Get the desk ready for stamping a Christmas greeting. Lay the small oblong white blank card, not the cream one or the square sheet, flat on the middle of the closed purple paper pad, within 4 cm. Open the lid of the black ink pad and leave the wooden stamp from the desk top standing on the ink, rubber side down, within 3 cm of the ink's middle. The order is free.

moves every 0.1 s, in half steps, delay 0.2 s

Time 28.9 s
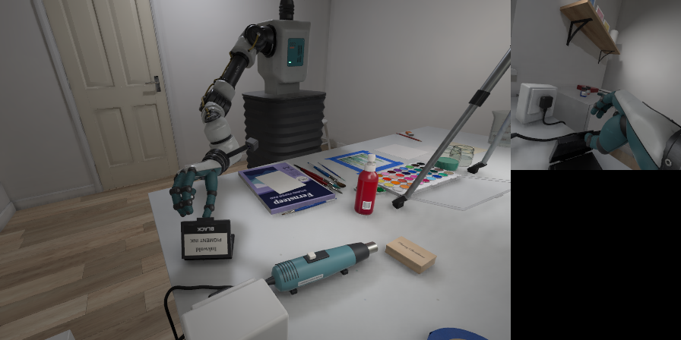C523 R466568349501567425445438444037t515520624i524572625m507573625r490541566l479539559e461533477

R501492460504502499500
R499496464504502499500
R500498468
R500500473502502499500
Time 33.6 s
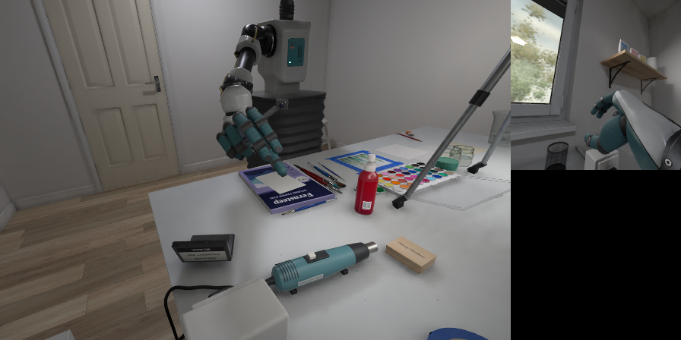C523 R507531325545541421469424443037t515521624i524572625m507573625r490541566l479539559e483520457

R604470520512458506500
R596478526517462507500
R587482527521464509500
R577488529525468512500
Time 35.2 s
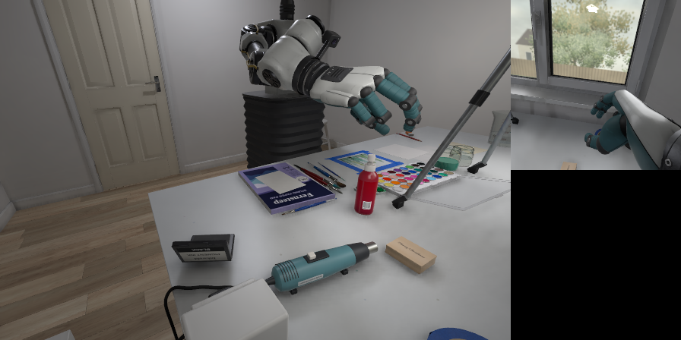C523 R552525339566574485525459412037t515521624i524572625m507573625r490541566l479539559e507503448

hold
R502496506
hold
R500496507
R500494507
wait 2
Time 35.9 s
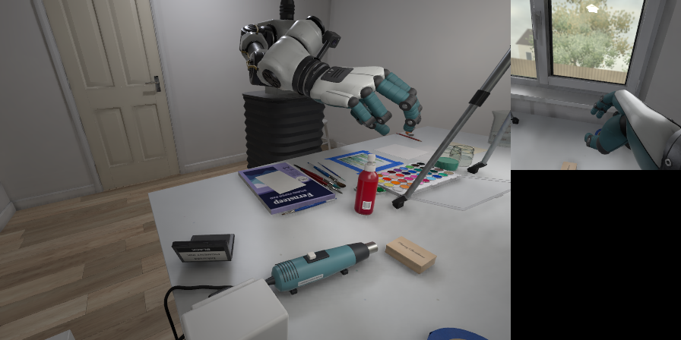C523 R553525340566574485525459412037t515521624i524572625m507573625r490541566l479539559e507503448

R501498504
R501506504e500504497
R501518504e500522497
R501534504501500502500e499546496
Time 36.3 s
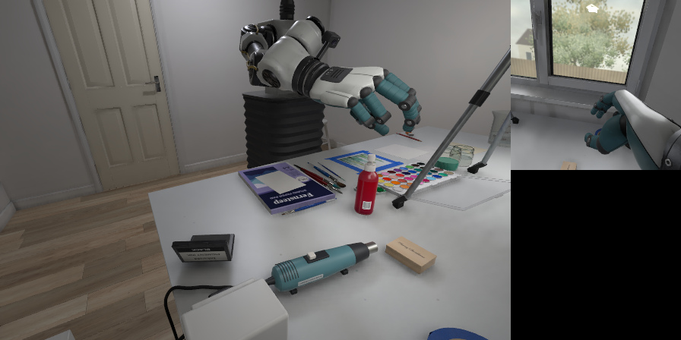C523 R552525340566574485525459412037t515521624i524572625m507573625r490541566l479539559e507504448

R501544504e499562496
R501554504e498570497
R501556504e498566497
R501544504e497560495
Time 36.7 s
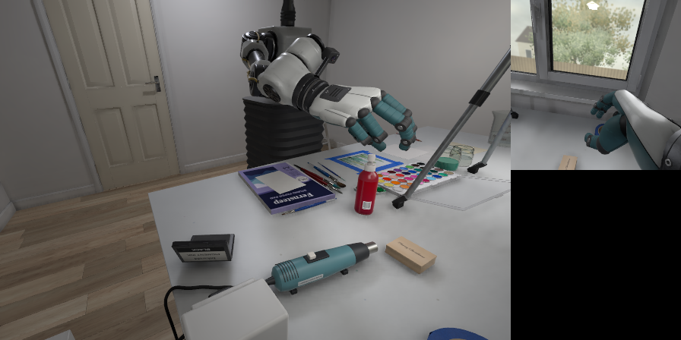C523 R553534340565575485526460412037t515521624i524572625m507573625r490541566l479539559e507512448

R501540504500500500500e497560495
R501538504e498562494
R501544504e497564495
R501542502e497562495
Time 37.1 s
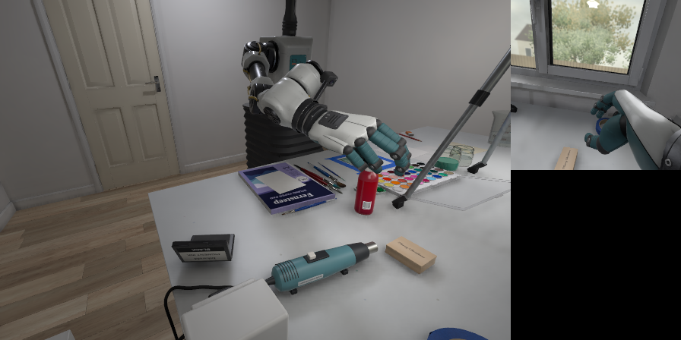C523 R553544340565575485526460412037t515521624i524572625m507573625r490541566l479539559e506526447

R500542503e495562493
R501538504e495562493
R501538504e495562493
R501540504e497562492
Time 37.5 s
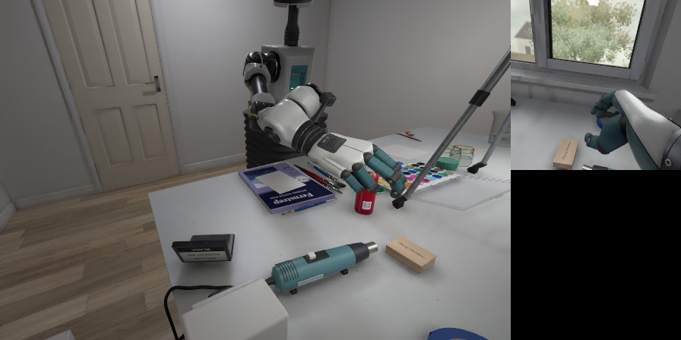C523 R552554339565575485526460412037t515521624i524572625m507573625r490541566l479539559e506539447

R501540504e497562492
R501538504e497562492
R502536503e497560492
R501536504e496562491
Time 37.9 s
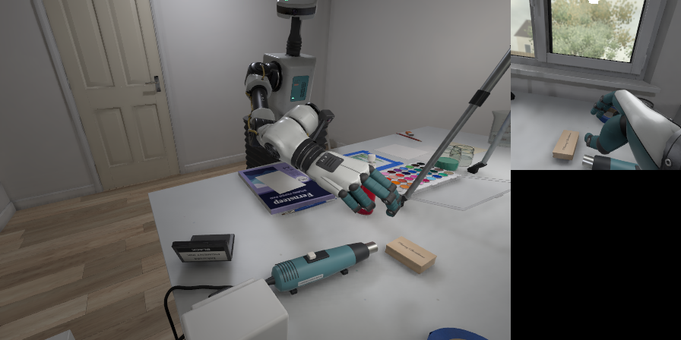C523 R553563340565575485526460412037t515521624i524572625m507573625r490541566l479539559e505553446

R500528503e495560489
R500518503e494558487
R501506504499500498500e496540491
R501494504e498516494
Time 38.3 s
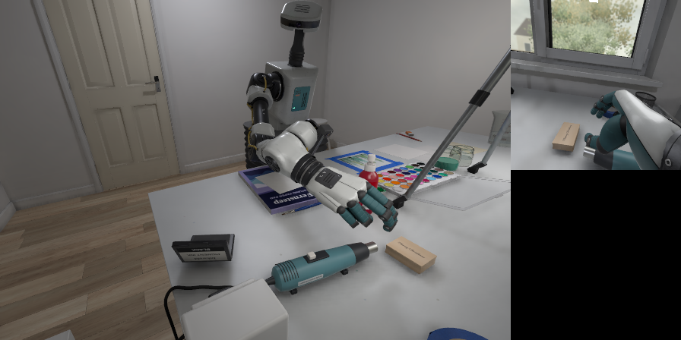C523 R552571340565575485526460412037t515521624i524572625m507573625r490541566l479539559e503566445

R501488504
hold
hold
hold
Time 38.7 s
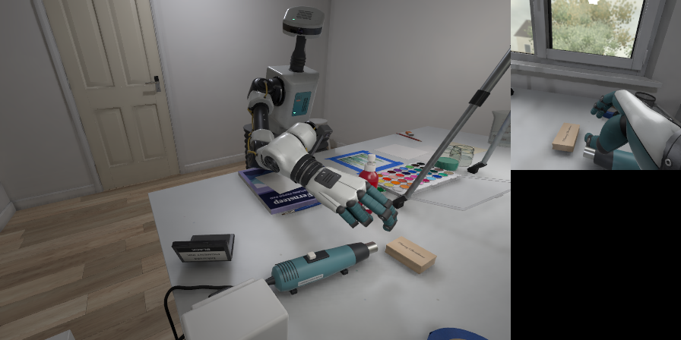C523 R552570340565574484525459412037t515521624i524572625m507573625r490541566l479539559e503571444

R508500501502500503500t500498500i500503500m500502500
R515496504505498507500t500495500i500506500m500505500
R521496505506498508500
R519496503507500510500t500494500i500505500m500505500
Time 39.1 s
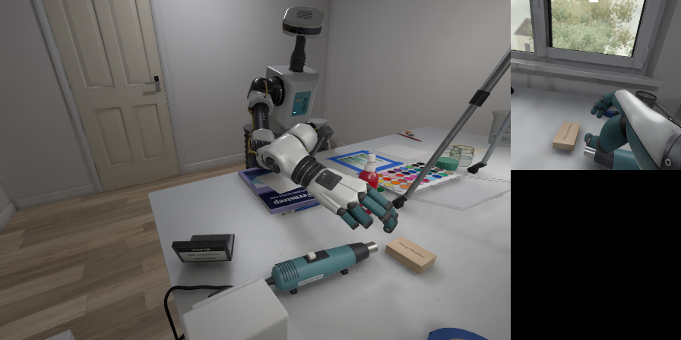C523 R553571340565575486526461412039t515520624i524574625m507574625r490541566l479539559e503571443

R519498503507500510500i500504500m500504500
R519494503506500508500t500495500i500505500m500505500
R519498503506500508500t500496500i500504500m500504500
R519496503509500509500t500495500i500505500m500505500
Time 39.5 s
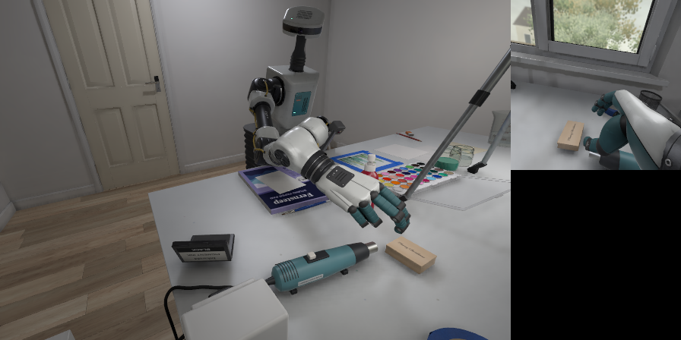C523 R557571340560579490529467410051t515514624i524580625m507580625r490541566l479539559e508568442

R521496505509498509500t500495500i500504500m500504500
R518494505506498508500t501495500i500504500m500505500
R518496505506500508500t501495500i500504500m500504500
R518496505506500508500t500496500i500505500m500505500
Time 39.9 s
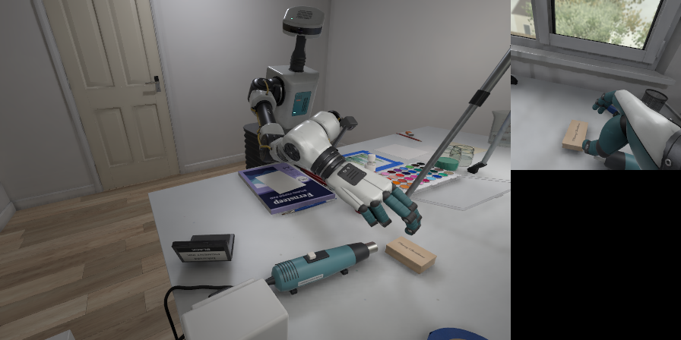C523 R561571340555583494531473409062t514508624i524586625m507585625r490541566l479539559e513565440

R521496505507500510500t500495500i500505500m500505500
R521496505507500510500t500496500i500504500m500504500
R519496506506500508500t500495500i500504500m500504500
R519496506506500508500t500495500i500504500m500504500
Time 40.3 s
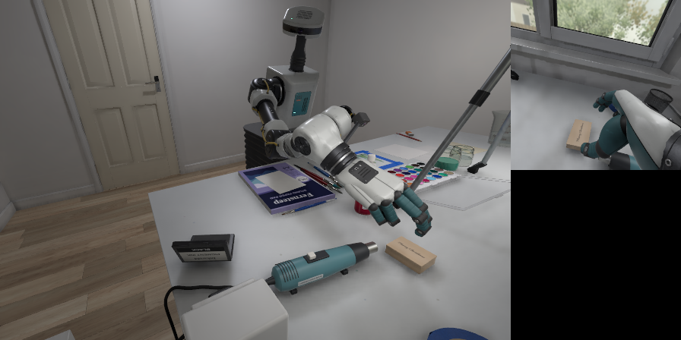C523 R564571341550586498533479408073t515503624i524591625m507591625r490541566l479539559e518561439

R520496508506500508500t500495500i500505500m500505500
R520494508506500508500t500496500i500505500m500505500
R519496509506500508500t500496500i500505500m500505500
R517494507506502508500
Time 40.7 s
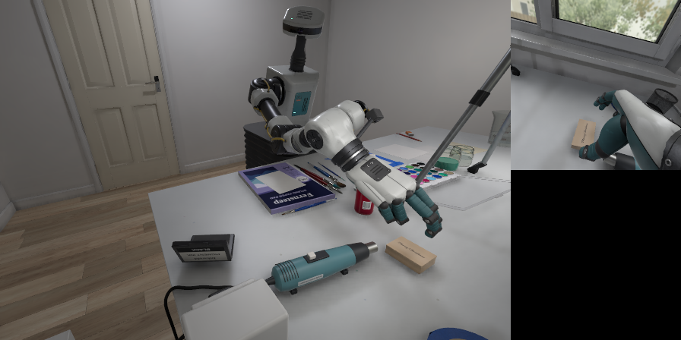C523 R568571342546589502533485407085t515497624i524597625m507596625r490541566l479539559e523557439

R510496508
hold
hold
hold
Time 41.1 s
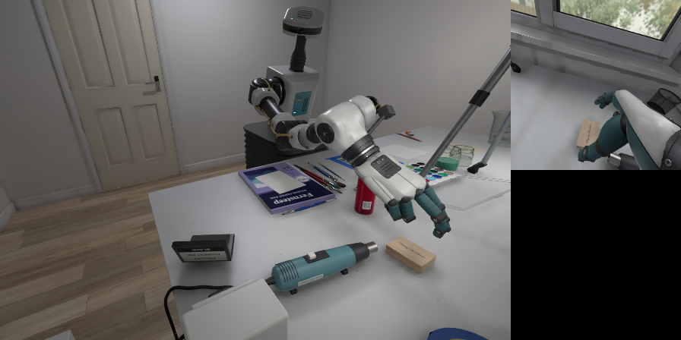C523 R570570343542591505533489406092t515493624i524601625m507600625r490541566l479539559e527553438

hold
hold
R501496502
R500498500
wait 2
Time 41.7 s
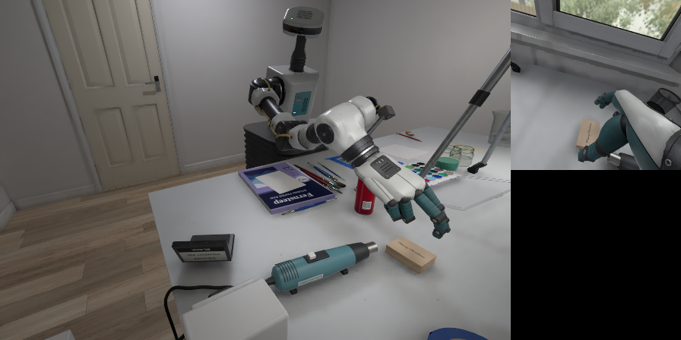C523 R570571342542591505533489406092t515493624i524601625m507600625r490541566l479539559e527553438

R501496504
hold
R501498504
R503510500
R503524498
R505540494
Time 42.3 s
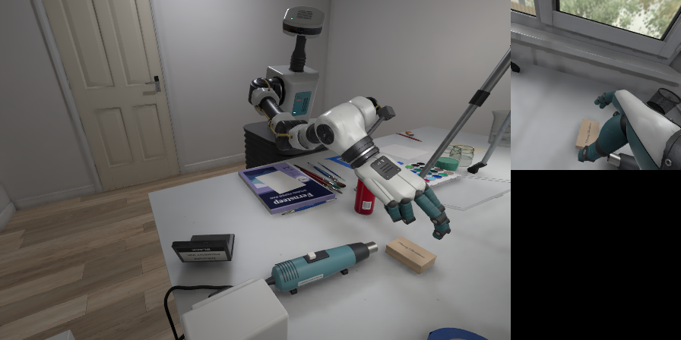C523 R570571342542591504533489406092t515493624i524601625m507600625r490541566l479539559e527553438

R504550492
R505548494
R502540496
R502532499
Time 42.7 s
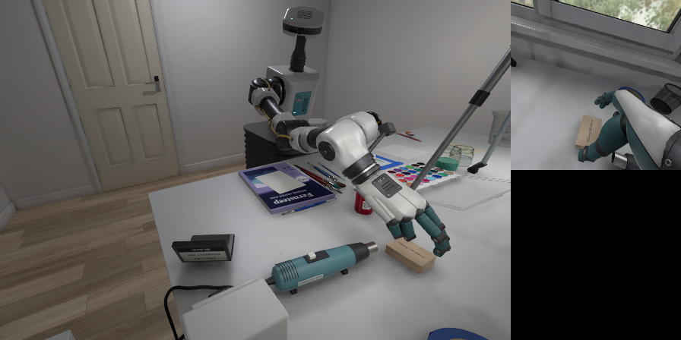C523 R571580340542591505533490406092t515493624i524601625m507600625r490541566l479539559e527553438

R500528503
R501522504
R501518504
hold
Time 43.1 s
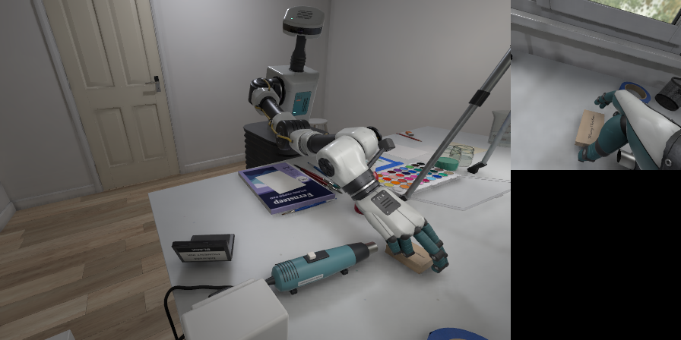C523 R571587339542591505533489406092t515493624i524601625m507600625r490541566l479539559e527553438

R499500506
hold
Rt500513500i500487500m499488500
hold
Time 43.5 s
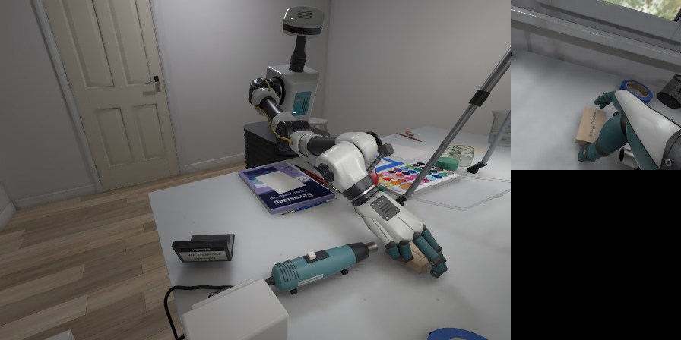C523 R572590339542591505533489406092t515493624i524601625m507600625r490541566l479539559e527553438

Rt500512500i500488500m500488500
Rt500510500i500490500m500489500
Rt500505500i500498500m500498499r500500499
Rt500512500i499497500m500496499r500500497l500500498
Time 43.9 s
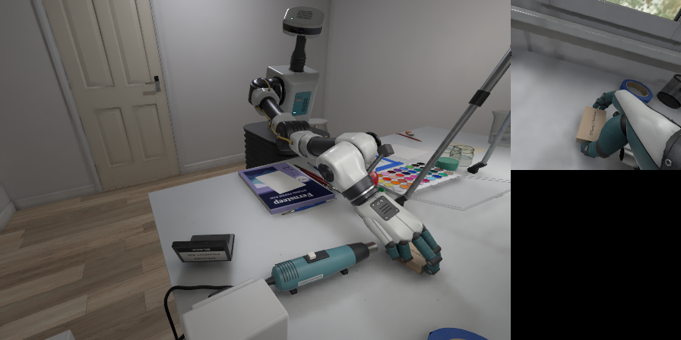C523 R571590339542591505533489406069t515505624i524588625m506589625r490541566l479539559e527554439

Rt501519499i499495500m500495499
Rm500493499r500500497l501500497
Rt501519499i500490500m500490499r500500497
Rm500489499r500500497l501501497
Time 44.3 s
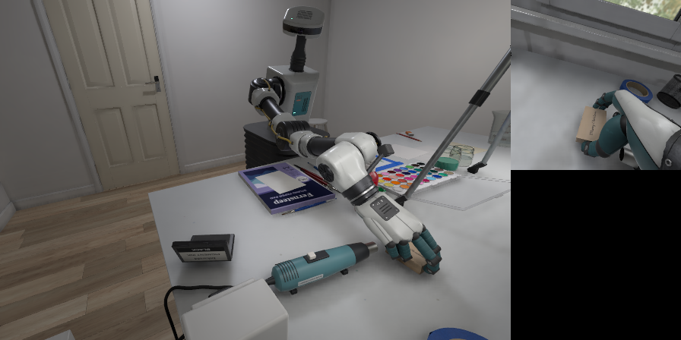C523 R571590339542591505533489406067t515507624i523587625m506589625r490540563l479539557e527554439

Rr500500497
Rr500500497l500500498
Rl500500498
Rr500501497l500500498
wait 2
R500494507r499501498l500501499
hold
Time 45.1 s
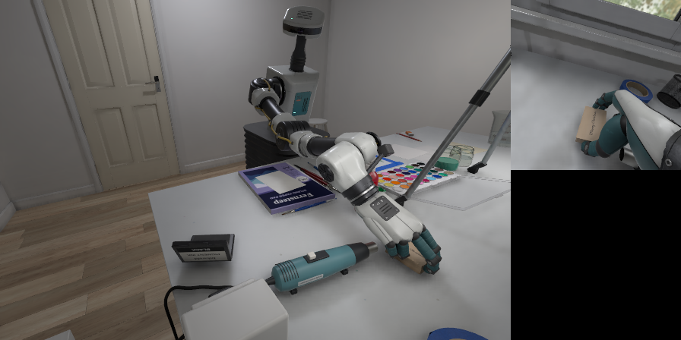C523 R571590339542591505533489406066t515506624i524587625m506588625r490541558l479540552e527554439

hold
hold
R501480504r500501499l500501499
R501462504
R499436508
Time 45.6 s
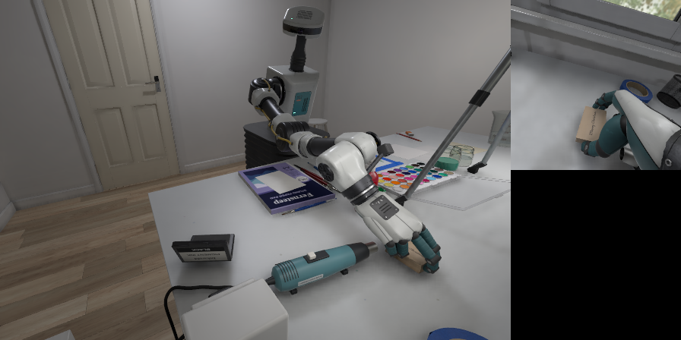C523 R571589340542591505533489406066t515506624i524587625m506588625r490542556l478541551e527554439

R493422515
R481412521501506502500
R466418521501516502500
R450440516501526502500
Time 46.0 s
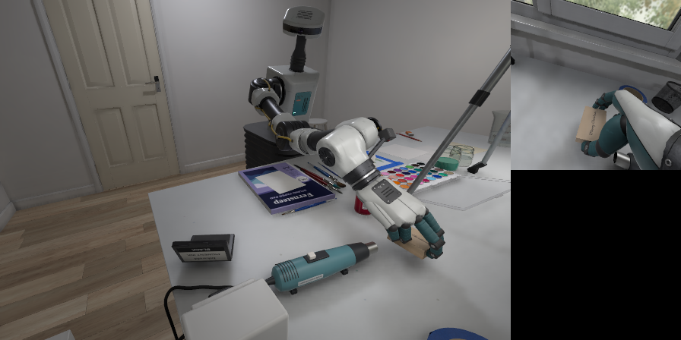C523 R571579340542591504533489406066t515506624i524587625m506588625r490543555l478542550e527554439

R441468510501534502500
R437488505501538502500
R436492503501540502500
R435492504501540502500
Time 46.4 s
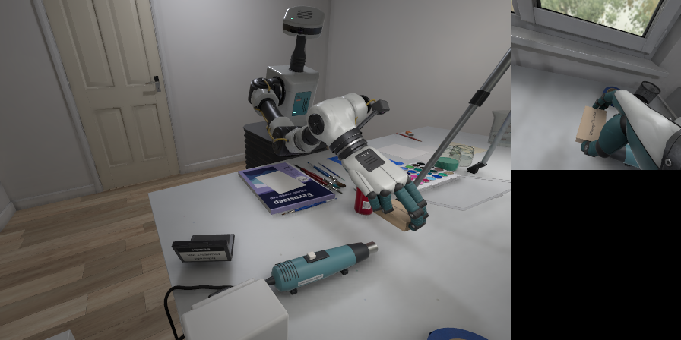C523 R562568343541591498518490402066t515506624i524587625m506588625r490543555l478542550e524559440

R436490506501540502500
R435490509501540502500
R437488508500540500500
R436490510500540500500
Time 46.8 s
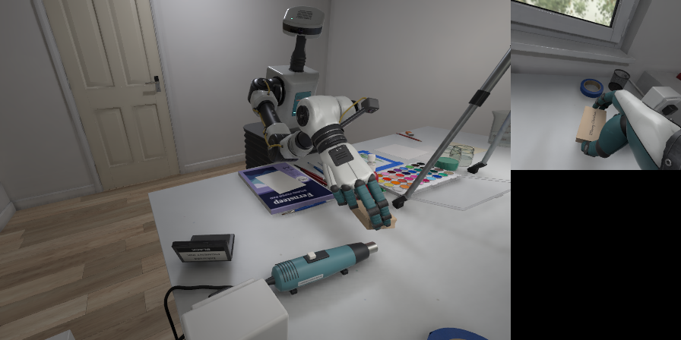C523 R549567343538591488490491401066t515506624i524587625m506588625r490543555l478542550e520566442

R436488510500540500500
R436490513501538502500
R436488513501538502500
R437490515501540502500
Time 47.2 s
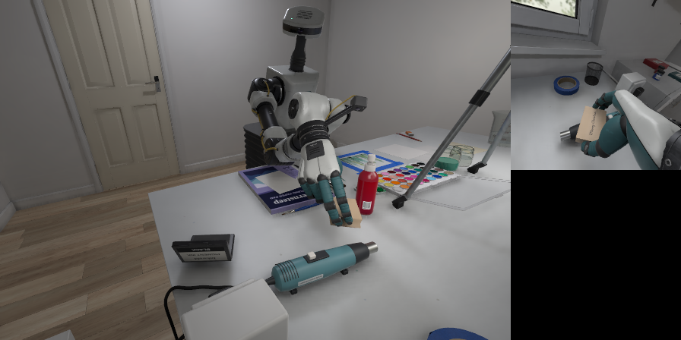C523 R536566344534591477463491408066t515506624i524587625m506588625r490543555l478542550e517569444

R437490515501540502500
R437492518501540502500
R435490519501540502500
R435490519501540502500
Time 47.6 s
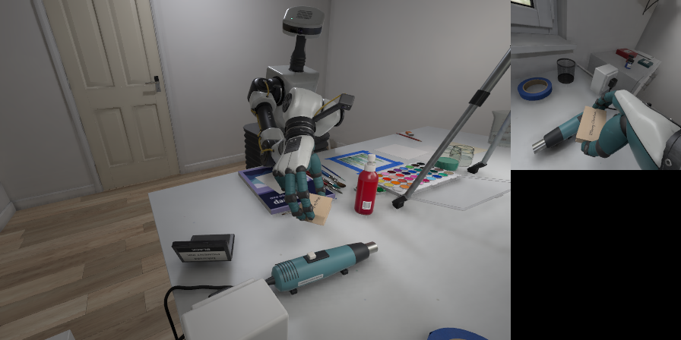C523 R522564346526592470439491421066t515506624i524587625m506588625r490543555l478542550e514571444

R438492519501540502500
R438496519500540500500
R438498519500540500500
R437498518500538500500
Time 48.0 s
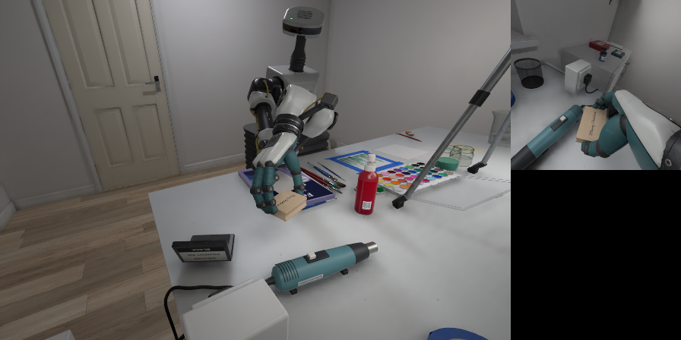C523 R509563349516592464420491441066t515506624i524587625m506588625r490543555l478542550e511571444

R437502518500540503500
R437506518500540503500
R438508516498540501500
R436510513498538501500
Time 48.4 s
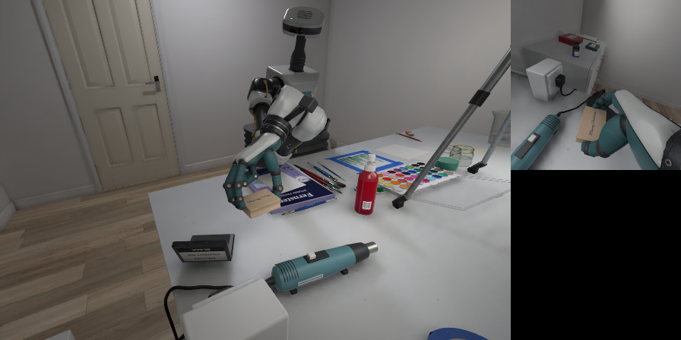C523 R496564352506592461407491465066t515506624i524587625m506588625r490543555l478542550e507571443

R433512513498540501500t502519499
R432516514498540501500
R433516515498538501500
R445514512498532501500
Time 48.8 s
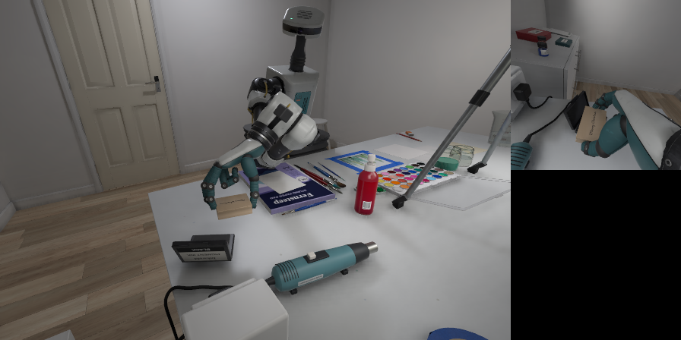C523 R482567354495591460401490491066t515506624i524587625m506588625r490543555l478542550e502570443

R458508510498524501500
R479502508
hold
hold
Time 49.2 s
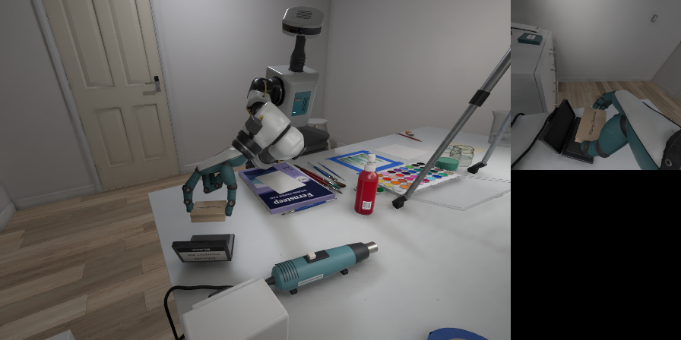C523 R470570356485591461401490514066t516506624i524587625m506588625r490543555l478542550e498568442

R501494502500502500500
hold
hold
hold
